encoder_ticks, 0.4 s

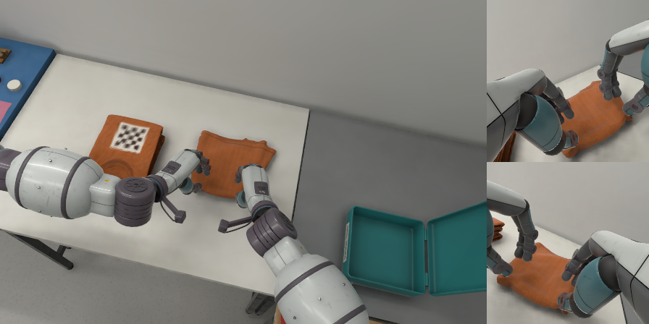R joints -33 97 63 122 54 -34 60, 727 -356 75, 27 26 -93, 96 3 29, 23, tips 21 36 153, 30 80 154, 6 80 155. L joints 125 16 -94 109 32 -71 98, 735 -242 76, 24 -30 -92, -94 16 -30, 23, tips 21 -36 154, 30 -80 155, 6 -80 154. Torso joints 275. Base. Camera 311 -360 986, 48 1 -88, 15 -99 7
1668,3156,2765,3432,2661,1659,2731,23,21,36,153,30,80,154,6,80,155,3470,2226,983,3290,2413,1239,3167,23,21,-36,154,30,-80,155,6,-80,154,275,0,0,2048

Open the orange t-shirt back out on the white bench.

1689,3162,2772,3425,2722,1630,2691,40,21,28,153,30,88,155,6,88,155,3487,2228,995,3281,2461,1248,3143,40,21,-28,154,30,-88,155,6,-89,154,274,0,0,2048
